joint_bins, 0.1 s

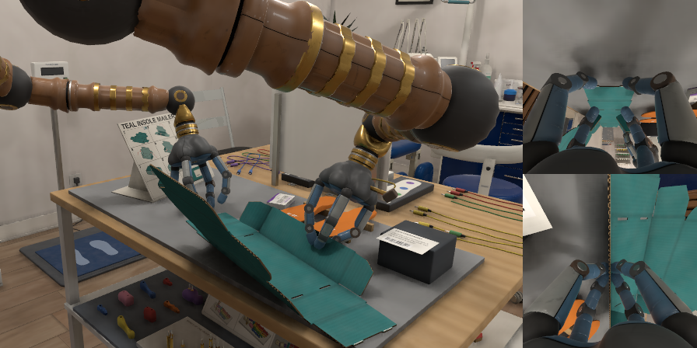R joints 38 73 -99 77 103 -95 -77, 633 -185 883, -50 16 -85, -35 86 37, 8, tips 0 -14 179, 14 1 179, 1 14 179, -12 -1 180. L joints 55 65 -94 93 93 -77 -118, 650 184 872, -15 -48 -87, 86 37 -35, 71, tips 0 45 178, 45 0 179, 0 -45 179, -45 0 179. Torso joints 377. Base. Camera -178 -658 1308, 75 59 -29, 63 -78 3

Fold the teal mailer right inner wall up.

131 127 130 130 128 130 125 0 128 135 123 118 128 120 127 119 120 137 128 120 128 128 128 128 128 128 128 92 128 128 128 128 128 128 128 128 128 128 128 128 128 128 128 128
